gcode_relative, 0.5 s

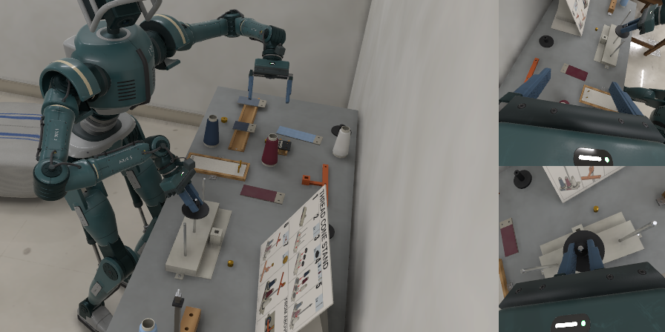R 468 -163 133, 61 12 -79, 20 -98 0, 21. L 449 253 295, 36 -63 -69, -87 -49 0, 110. Base. Camera 1197 -1261 1283, -37 71 -60, 85 52 9

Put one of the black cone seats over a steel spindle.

T1 G91 G1 X-1.0 Y-0.1 Z-77.5 A0.0 B0.0 C0.0 S0.4
